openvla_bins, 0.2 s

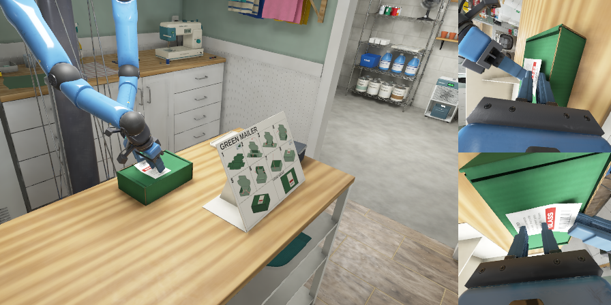R -260 50 1157, 17 63 76, -80 -36 47, 29. L -325 23 1192, 48 75 -46, -41 65 64, 13. Base. Camera 711, 8 -87 -48

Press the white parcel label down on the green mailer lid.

128 129 128 121 136 122 81 118 119 138 128 128 128 36 128 128 128
